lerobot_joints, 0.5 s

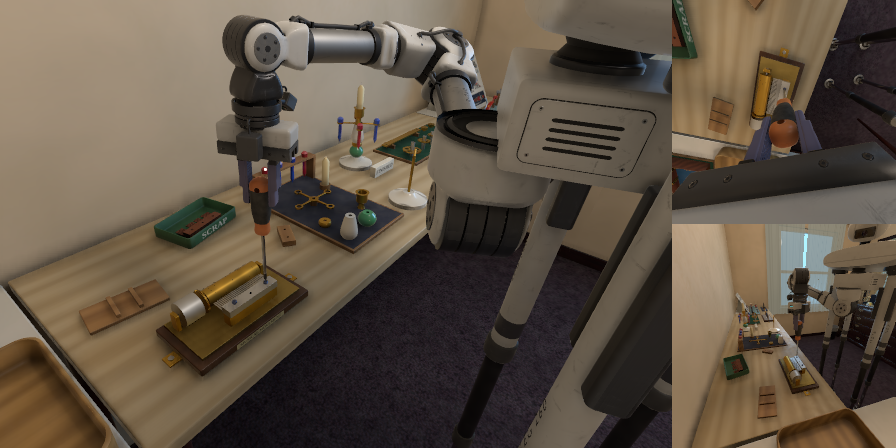R joints 79 106 -69 132 117 -93 139, 559 -40 1039, 1 2 -100, -99 -14 -1, 31. Torso joints 628. Base. Camera 277 458 1348, 25 -81 -54, -95 -32 5
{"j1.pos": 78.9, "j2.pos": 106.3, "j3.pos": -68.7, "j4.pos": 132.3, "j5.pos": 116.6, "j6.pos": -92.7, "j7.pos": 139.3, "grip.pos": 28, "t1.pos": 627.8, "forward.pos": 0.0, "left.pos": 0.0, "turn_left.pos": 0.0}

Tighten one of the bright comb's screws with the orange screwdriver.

{"j1.pos": 75.8, "j2.pos": 100.7, "j3.pos": -66.8, "j4.pos": 131.6, "j5.pos": 114.6, "j6.pos": -99.1, "j7.pos": 74.0, "grip.pos": 0, "t1.pos": 627.4, "forward.pos": -0.2, "left.pos": 0.0, "turn_left.pos": 0.0}
